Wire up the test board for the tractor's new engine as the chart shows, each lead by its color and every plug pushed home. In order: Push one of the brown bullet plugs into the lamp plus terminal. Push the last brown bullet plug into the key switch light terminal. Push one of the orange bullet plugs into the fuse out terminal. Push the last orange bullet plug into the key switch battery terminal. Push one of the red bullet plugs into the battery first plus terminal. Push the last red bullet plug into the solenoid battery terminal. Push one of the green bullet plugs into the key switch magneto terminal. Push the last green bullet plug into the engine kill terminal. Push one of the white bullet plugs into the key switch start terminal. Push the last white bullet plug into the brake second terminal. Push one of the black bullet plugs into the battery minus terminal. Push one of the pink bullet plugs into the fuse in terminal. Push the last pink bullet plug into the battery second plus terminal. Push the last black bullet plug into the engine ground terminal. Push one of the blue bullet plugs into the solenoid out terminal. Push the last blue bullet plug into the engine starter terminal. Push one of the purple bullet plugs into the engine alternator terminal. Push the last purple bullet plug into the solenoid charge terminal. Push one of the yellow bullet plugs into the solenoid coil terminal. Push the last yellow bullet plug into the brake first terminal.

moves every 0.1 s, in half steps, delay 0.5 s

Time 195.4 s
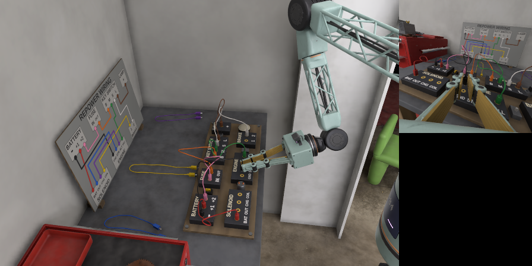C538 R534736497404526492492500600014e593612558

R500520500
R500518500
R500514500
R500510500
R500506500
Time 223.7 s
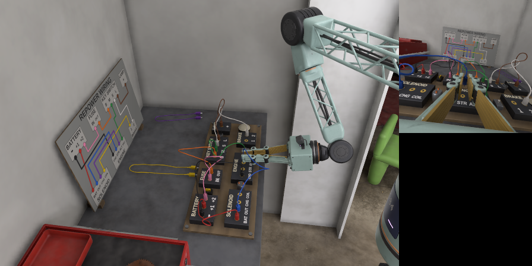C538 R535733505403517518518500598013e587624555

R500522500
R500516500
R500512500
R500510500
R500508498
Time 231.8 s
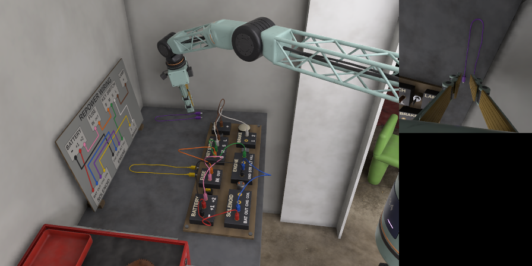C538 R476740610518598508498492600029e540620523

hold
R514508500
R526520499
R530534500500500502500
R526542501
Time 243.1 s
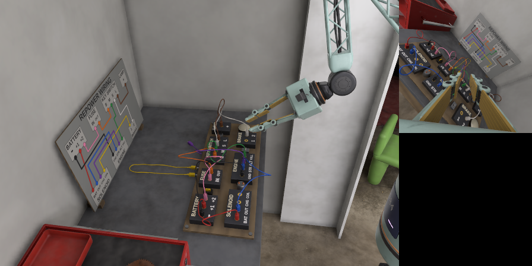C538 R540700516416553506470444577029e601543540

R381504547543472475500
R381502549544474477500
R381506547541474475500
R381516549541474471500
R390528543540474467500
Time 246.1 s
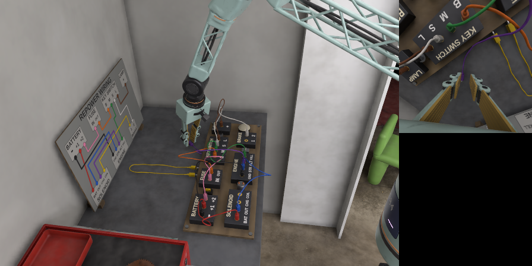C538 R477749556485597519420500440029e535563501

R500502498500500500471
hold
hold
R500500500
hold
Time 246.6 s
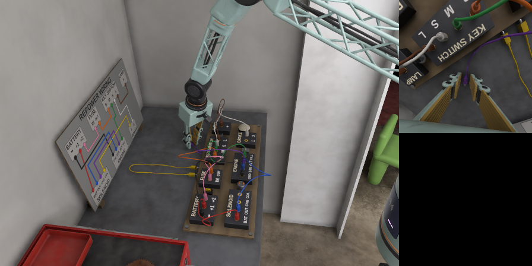C538 R478753558486597519421500439029e535569505

hold
R488472503
R474440505
R466406506500506500500
R466388506498516502500
R496378498495532507500
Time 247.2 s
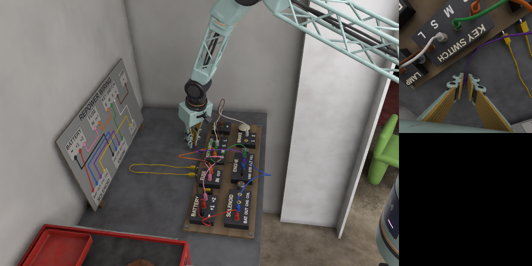C538 R478754557486597518421500439013e535569505

R531380488493546511500
R567396474493550511500
R590416463491548507500
R601436450488542503500
R603450435488538499500
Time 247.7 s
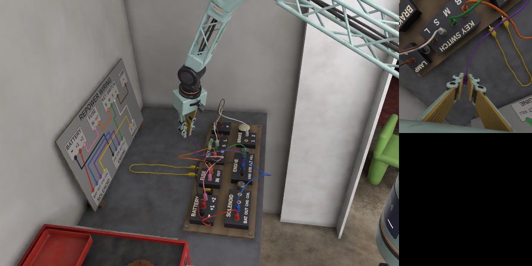C538 R473739558485597519419499442013e537557500

R599464420490532499500
R594478408490528499500
R584488399488522501500
R576496394488518501500
R560500400490514503500
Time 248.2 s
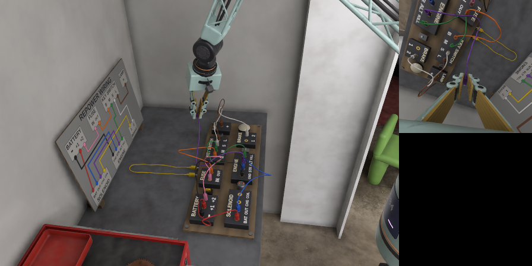C538 R490709551483596521402486483013e552527493

R545504410491508505500
R538510411491506507500
R533514403489506511500
R529506404486508514500
R525506404482506516500
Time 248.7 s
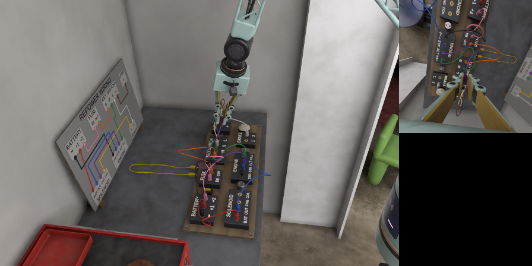C538 R513702526483597517402481509013e562510483

R522510397473508523500
R519514387463512531500
R514518396454516534500
R507522410446518535500
R502528431442520533500
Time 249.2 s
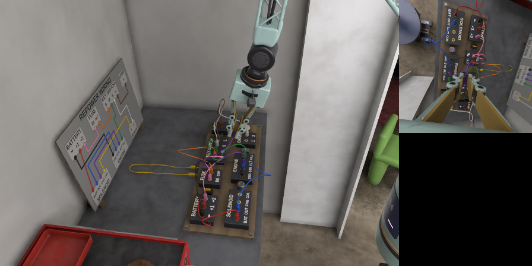C538 R523701503475596512406473518013e564505478

R500530448441520531500
R499530462445518527500
R501532474449516524500
R501534478452516522500
R500538484456516519500
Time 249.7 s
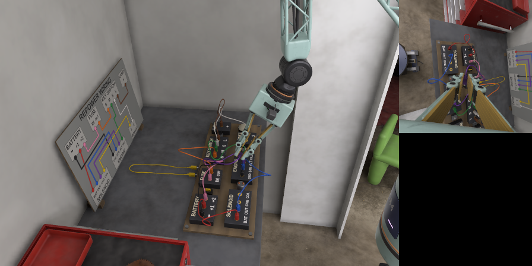C538 R527705477452587491419459542013e564513489

R500542486458514519500
R501544488460514519500
R501546492462514517500
R501550494464512516500
R501554494466510516500
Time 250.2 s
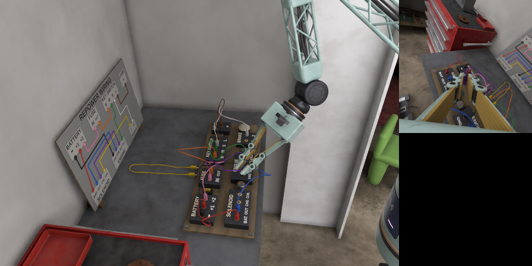C538 R527713468431565467437470572013e565544520

R502556496473508513500
R502556496483506508500
R502540498491506505500
hold
hold
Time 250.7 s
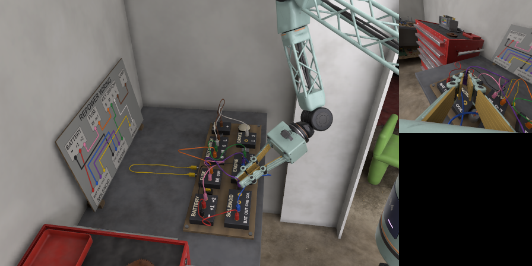C538 R527725465419541458450490586013e570583541

hold
hold
R500502500
hold
hold
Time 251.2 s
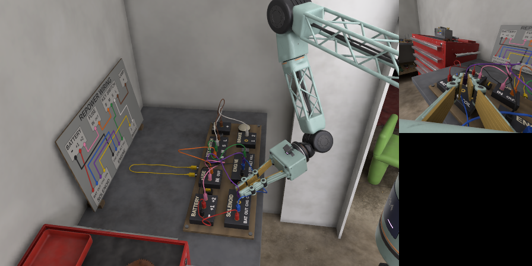C538 R527737465414526457455500589013e573609547

hold
R500508500
R500516500
R500520500
R500518500
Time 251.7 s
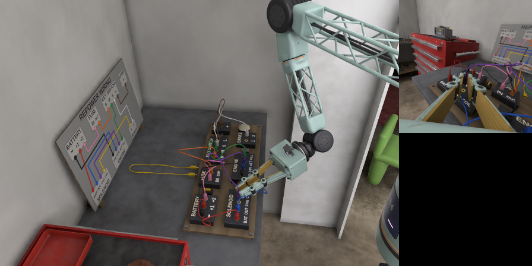C538 R527737465414527457455500589013e572608547

R500516500
R500514500
R500514500
R500512498
R498514500502500498500
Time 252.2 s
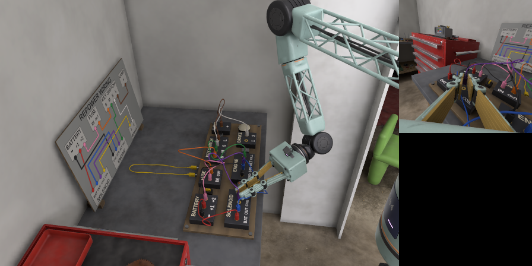C538 R527739465414527457455500589013e572611547

R498518500502500496500
R498518500
R498516500503500496500
hold
hold
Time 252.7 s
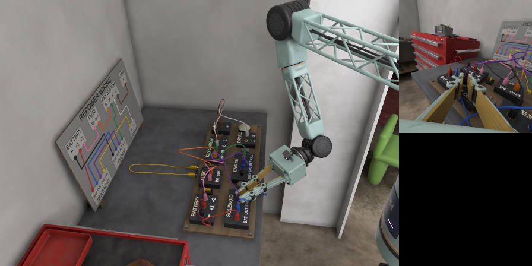C538 R527743464414526456455500589013e572615547

R498508500
R498506500502500496500
hold
hold
R500500500500500500500
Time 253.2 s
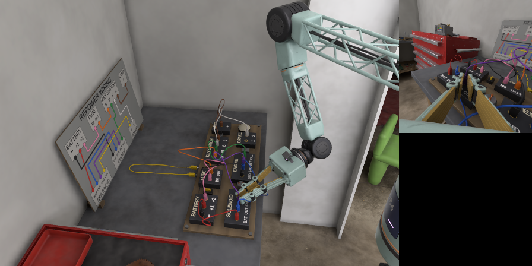C538 R527744464414527456455500589013e572616547

hold
hold
hold
R500500500500500500510
hold
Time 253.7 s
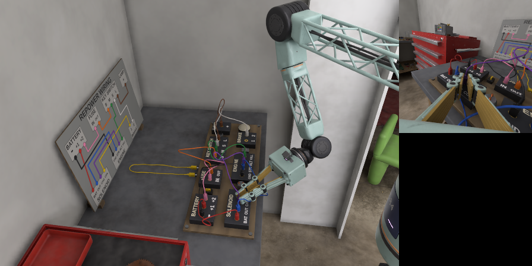C538 R527744464414527456454500589013e572616547

hold
hold
hold
hold
R509498505502500498500
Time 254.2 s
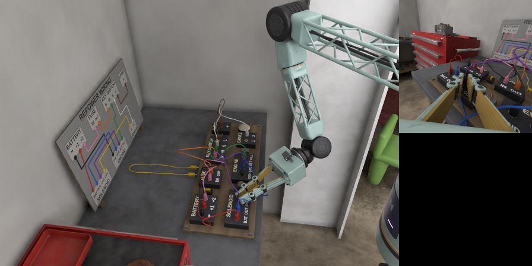C538 R527744464414527456454500589013e572616547

R532488516
R556470529
R573444539
R567422534504498498500
R538418518509494493500
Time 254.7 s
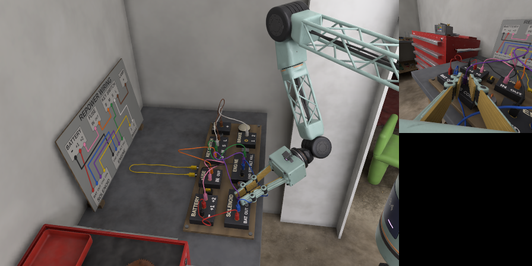C538 R527744464414528456454500589023e572616547

R511422505513492488500
R500426500515490488506
R498436500519490488500
R496446500522488485500
R494452501526488485500
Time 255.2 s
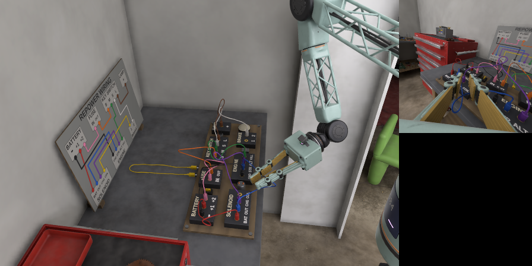C538 R543731473415531458456498590023e593603557

R496456502528486484500
R494464503530486482500
R490466503530486480500
R487468506534486480500
R481472510536484478500
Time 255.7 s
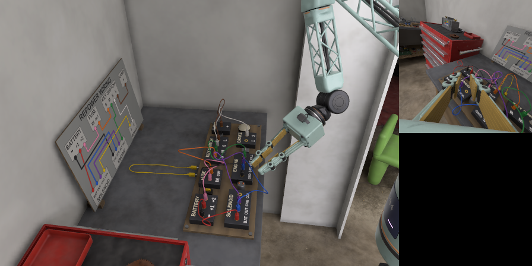C538 R542713473423549459448488584029e591565546

R477476511537482475500
R466478516539484475500
R456480521539486475500
R441486527539488473500
R426492537537492473500
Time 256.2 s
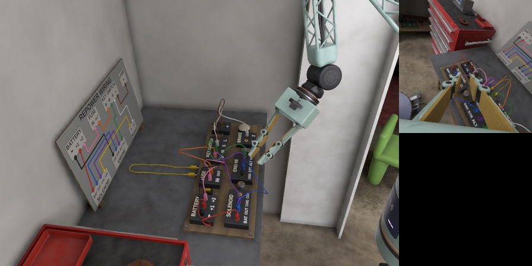C538 R540703474438571468434475571029e583530522

R414494541535496476500
R399496548531502476500
R386500554529508476500
R378500559524516481500
R380496557518520484500
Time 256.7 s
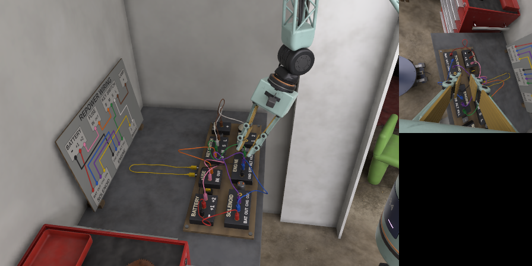C538 R529699480459591488419471551029e572505487

R375488564514526486500
R367490568508536487500
R373508568507546489500
R383524563503554490500
R402540552499560492500
